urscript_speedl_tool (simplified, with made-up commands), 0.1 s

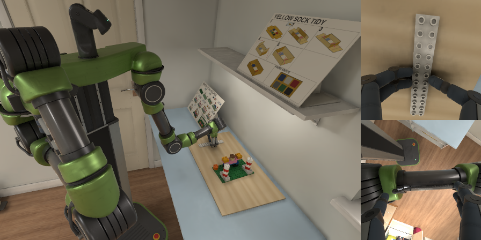R -305 305 380, 0 100 0, 76 0 -65, 126, tips 0 -75 146, 12 74 147, -12 74 147. L 244 912 1112, 0 100 0, -30 0 95, 27, tips 0 22 127, 12 -22 129, -12 -22 129. Base. Camera 1699, 1 54 84, 100 -2 0

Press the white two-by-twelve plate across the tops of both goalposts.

right: speedl(in_tool([0.000, 0.000, 0.000, 0.00, 0.00, 0.00]), a=5)
right: rq_move(0)
right: set_thumb([0.000, 0.000, 0.000])
right: set_index([0.000, 0.000, 0.000])
right: set_middle([0.000, 0.000, 0.000])
left: speedl(in_tool([0.001, -0.005, -0.014, 0.00, 0.00, 0.00]), a=5)
left: rq_move(195)
left: set_thumb([0.000, -0.030, -0.006])
left: set_index([0.000, 0.027, -0.008])
left: set_middle([0.000, 0.025, -0.008])
set_base([0.000, 0.000, 0.00])
